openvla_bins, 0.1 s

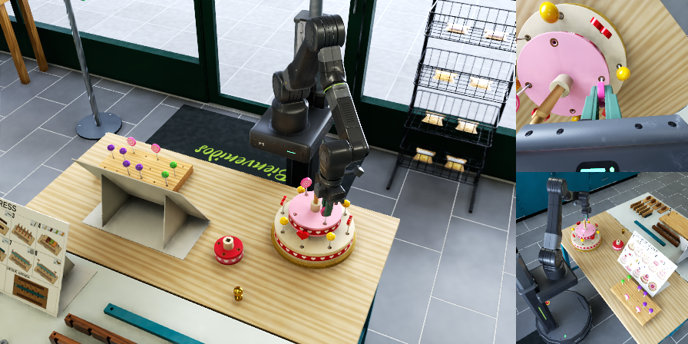R 213 121 1625, -2 77 64, 34 61 -72, 8. Base. Camera 1346, -1 -76 -65

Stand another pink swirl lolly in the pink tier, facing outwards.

128 128 128 128 128 128 61 128 128 128
